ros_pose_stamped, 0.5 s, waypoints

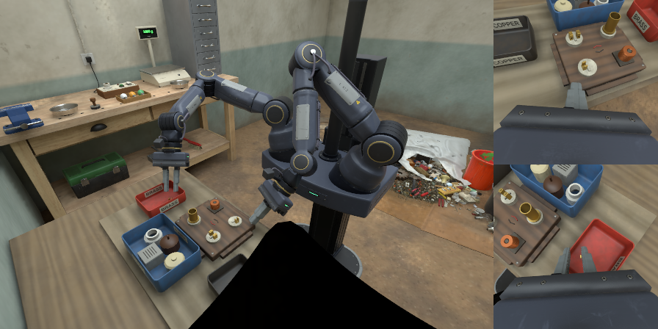R 535 -278 81, 40 36 -84, 66 -75 0, 21. L 424 4 49, 63 -28 -72, -40 -91 0, 0. Base. Camera 816 380 591, -59 -60 -54, -71 71 -2
right_pose: {position: {x: 0.5350, y: -0.2783, z: 0.0813}, orientation: {x: -0.897, y: -0.341, z: -0.262, w: 0.100}}
right_gripper: {position: 0.0214}
left_pose: {position: {x: 0.4236, y: 0.0044, z: 0.0494}, orientation: {x: 0.907, y: -0.191, z: 0.366, w: 0.078}}
left_gripper: {position: 0.0000}
base: {forward: 0.0000, left: 0.0000, turn_left: 0.000}

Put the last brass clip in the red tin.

right_pose: {position: {x: 0.5016, y: -0.1541, z: 0.1044}, orientation: {x: -0.805, y: -0.523, z: -0.235, w: 0.152}}
right_gripper: {position: 0.0231}
left_pose: {position: {x: 0.4235, y: 0.0037, z: 0.0430}, orientation: {x: 0.910, y: -0.193, z: 0.359, w: 0.077}}
base: {forward: 0.0001, left: 0.0000, turn_left: 0.000}
